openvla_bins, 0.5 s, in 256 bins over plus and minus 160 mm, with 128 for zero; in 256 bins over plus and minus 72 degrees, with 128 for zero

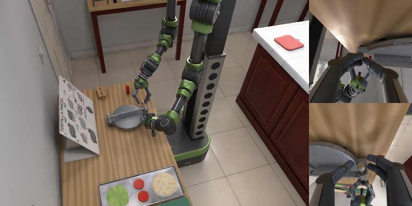R -79 -12 1623, 3 93 35, 94 -15 31, 30, tips 0 -24 145, 12 23 147, -12 23 146. L -39 84 1534, -17 -22 96, -98 14 -14, 4, tips 0 12 145, 12 -3 144, -12 -16 146. Base. Camera 2133, 2 -67 -74

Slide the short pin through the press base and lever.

111 128 127 150 128 127 62 128 128 128 128 128 128 128 128 128 128 128 128 128 128 128 0 128 128 128 128 128 128 128 128 128 128 128 128
